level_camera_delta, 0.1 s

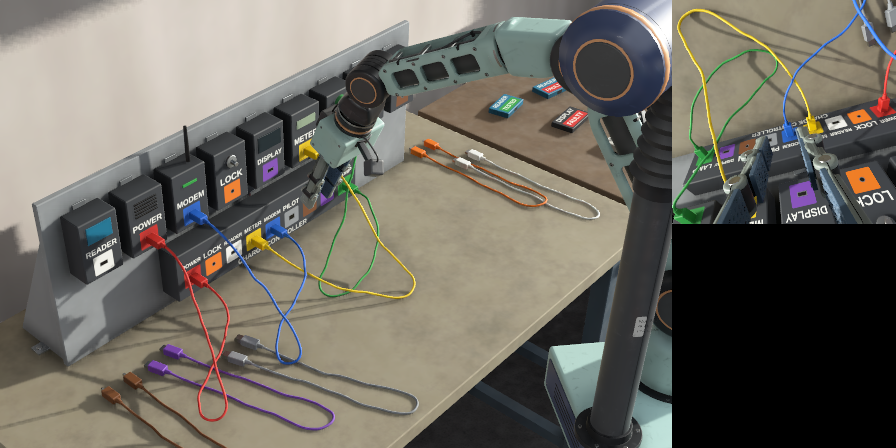R -31 998 1494, -30 91 30, -69 0 -72, 32. Base. Camera 1209, 0 58 81, 100 0 0

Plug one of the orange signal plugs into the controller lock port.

R545513527498500497500 B500500500
